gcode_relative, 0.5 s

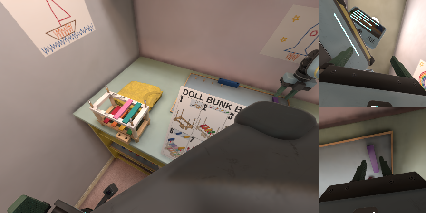R 252 -846 63, 0 0 -100, -80 -60 0, 37. L 225 92 306, 0 -20 98, 77 63 13, 110. Base. Head -30 50. Camera 162 -39 548, 56 -32 -76, -50 -87 0

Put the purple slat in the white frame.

T1 G91 G1 X-9.2 Y14.8 Z-31.5
